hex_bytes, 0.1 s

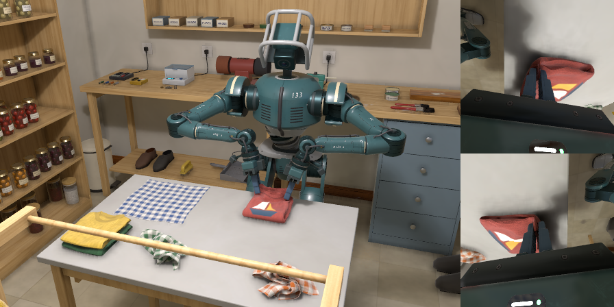R 89 817 1465, 20 93 -29, 37 21 91, 7. L 198 820 1422, -32 94 -11, -26 -20 -94, 7. Base. Camera 1661, -1 41 91, 100 2 0

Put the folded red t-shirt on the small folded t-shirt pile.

7E17D5790800800800F047E882A792800800800EF7800800800
